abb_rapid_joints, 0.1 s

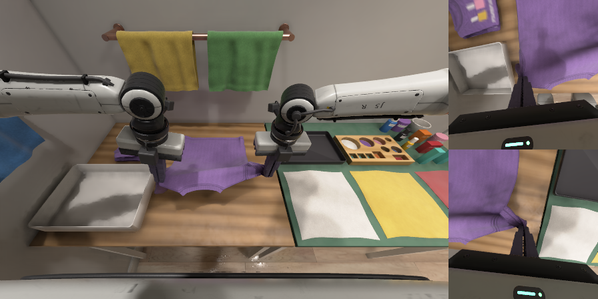R joints 104 37 -112 112 -85 73 72, 411 -146 906, 0 -1 -100, 0 -100 1, 3. L joints 101 39 -102 119 95 -94 -102, 369 188 947, -4 21 -98, -1 -98 -21, 3. Torso joints 373. Base. Head 0 50. Camera 147 0 1337, 64 0 -77, 0 -100 0
T_ROB_R: MoveAbsJ [103.8,36.7,-112.5,111.9,-84.9,73.2,72.2], vmax, fine, tool0;
T_ROB_R: g_MoveTo 3.3;
T_ROB_L: MoveAbsJ [100.9,39.0,-101.6,118.6,94.8,-94.3,-101.7], vmax, fine, tool0;
T_ROB_L: g_MoveTo 2.6;
Set_torso [372.5];
Set_base [0.0,0.0,0.0];
Set_head [0.1,50.0];

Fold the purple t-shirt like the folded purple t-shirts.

T_ROB_R: MoveAbsJ [103.1,38.6,-113.6,115.3,-87.2,72.2,74.1], vmax, fine, tool0;
T_ROB_R: g_MoveTo 1.6;
T_ROB_L: MoveAbsJ [98.9,38.5,-102.4,120.7,93.7,-93.0,-99.0], vmax, fine, tool0;
T_ROB_L: g_MoveTo 1.1;
Set_base [-0.2,0.0,0.0];
